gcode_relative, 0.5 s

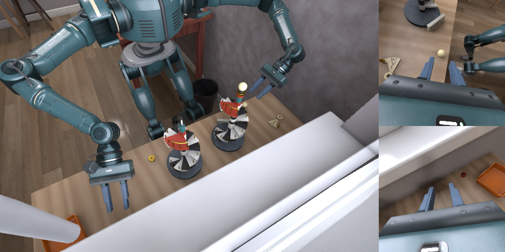R 622 -418 107, 76 -30 -58, -38 -93 -2, 35. L 480 248 67, -4 -70 -71, -100 6 0, 37. Base. Camera 833 -307 677, -49 29 -82, 53 85 -1

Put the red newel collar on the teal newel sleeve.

T1 G91 G1 X15.1 Y-40.8 Z-36.6 A-1.1 B-1.5 C-19.7 S34.7
